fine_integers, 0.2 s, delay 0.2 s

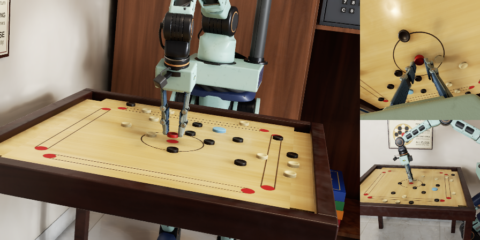R 586 -12 41, -26 0 -97, 0 -100 0, 29. Base. Camera 1981 273 428, -95 -18 -25, -22 97 11
58617,-1157,4111,-31129,-70,4132,2865,0,0,0

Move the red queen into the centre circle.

58301,-1098,2920,-31128,-68,4134,2406,9,-9,2
